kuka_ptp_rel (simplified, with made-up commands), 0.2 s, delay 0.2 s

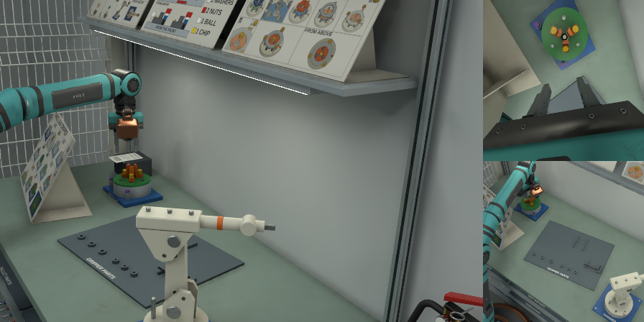R joints 6 13 74 0 93 123, 780 -71 207, 0 0 -100, 78 -63 0, 51. Base. Camera -455 -1405 797, 78 54 -33, 58 -81 4

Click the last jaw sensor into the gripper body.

END
